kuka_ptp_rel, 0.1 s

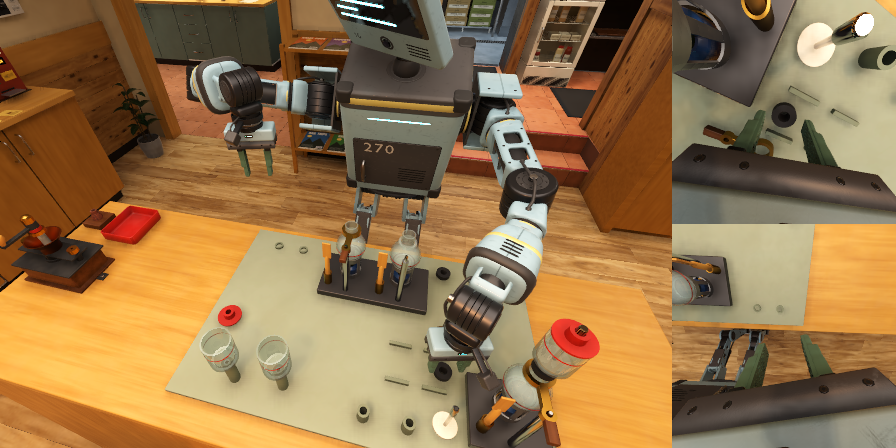R joints 141 69 -95 122 -69 103 -141, 373 -326 290, 0 1 -100, 26 -96 -1, 46. L joints 107 13 -99 41 -85 80 -138, 661 186 60, 0 0 -100, 25 -97 0, 52. Torso joints 450. Base. Camera 1006 38 750, -71 -18 -68, -24 97 -1

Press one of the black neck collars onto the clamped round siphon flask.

L: PTP_REL {A1 -0.54, A2 0.03, A3 -0.11, A4 0.12, A5 -0.32, A6 -0.90, A7 0.16}
